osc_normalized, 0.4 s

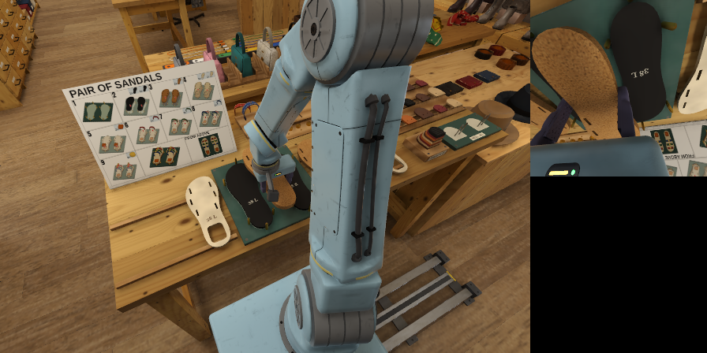R 397 -34 64, 0 1 -100, 4 100 1, 66. Base. Camera 9 152 625, 58 -28 -77, -43 -90 0

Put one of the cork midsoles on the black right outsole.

[0.000, -0.367, -0.052, 0.000, 0.000, 0.000, -0.58, 0.000, 0.000, 0.000]
